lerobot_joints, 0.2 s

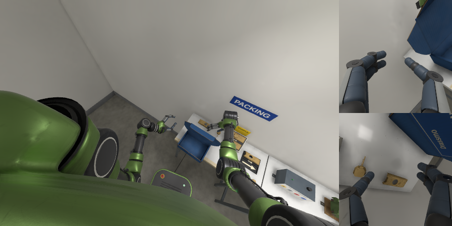R joints -1 20 68 -14 -82 -108, 588 -182 96, -11 40 -91, -32 85 42, 95, tips 0 -57 146, 12 55 147, -12 55 147. L joints 17 -14 101 55 -84 -33, 500 140 200, 81 -57 -15, -49 -51 -71, 40, tips 0 29 146, 12 -28 146, -12 -28 146. Torso joints 812. Base. Camera 99 25 964, 50 19 -84, 35 -94 0
{"right_j1.pos": -0.9, "right_j2.pos": 20.4, "right_j3.pos": 68.2, "right_j4.pos": -13.9, "right_j5.pos": -81.7, "right_j6.pos": -107.5, "right_grip.pos": 75, "right_thumb_x.pos": 0.0, "right_thumb_y.pos": -56.6, "right_thumb_z.pos": 145.6, "right_index_x.pos": 11.5, "right_index_y.pos": 55.0, "right_index_z.pos": 146.6, "right_middle_x.pos": -11.5, "right_middle_y.pos": 55.3, "right_middle_z.pos": 146.7, "left_j1.pos": 16.9, "left_j2.pos": -14.0, "left_j3.pos": 100.9, "left_j4.pos": 55.3, "left_j5.pos": -84.4, "left_j6.pos": -32.9, "left_grip.pos": 32, "left_thumb_x.pos": 0.0, "left_thumb_y.pos": 29.1, "left_thumb_z.pos": 145.6, "left_index_x.pos": 11.5, "left_index_y.pos": -28.2, "left_index_z.pos": 146.3, "left_middle_x.pos": -11.5, "left_middle_y.pos": -28.0, "left_middle_z.pos": 146.5, "t1.pos": 811.7, "forward.pos": 0.0, "left.pos": 0.0, "turn_left.pos": 0.0}

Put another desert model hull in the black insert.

{"right_j1.pos": -6.9, "right_j2.pos": 20.5, "right_j3.pos": 67.2, "right_j4.pos": -19.7, "right_j5.pos": -70.3, "right_j6.pos": -119.8, "right_grip.pos": 75, "right_thumb_x.pos": 0.0, "right_thumb_y.pos": -56.8, "right_thumb_z.pos": 145.6, "right_index_x.pos": 11.5, "right_index_y.pos": 55.4, "right_index_z.pos": 146.6, "right_middle_x.pos": -11.5, "right_middle_y.pos": 55.6, "right_middle_z.pos": 146.7, "left_j1.pos": 16.9, "left_j2.pos": -14.0, "left_j3.pos": 100.9, "left_j4.pos": 55.3, "left_j5.pos": -84.4, "left_j6.pos": -32.9, "left_grip.pos": 32, "left_thumb_x.pos": 0.0, "left_thumb_y.pos": 29.2, "left_thumb_z.pos": 145.6, "left_index_x.pos": 11.5, "left_index_y.pos": -28.3, "left_index_z.pos": 146.2, "left_middle_x.pos": -11.5, "left_middle_y.pos": -28.3, "left_middle_z.pos": 146.4, "t1.pos": 811.7, "forward.pos": -0.1, "left.pos": 0.0, "turn_left.pos": 0.0}
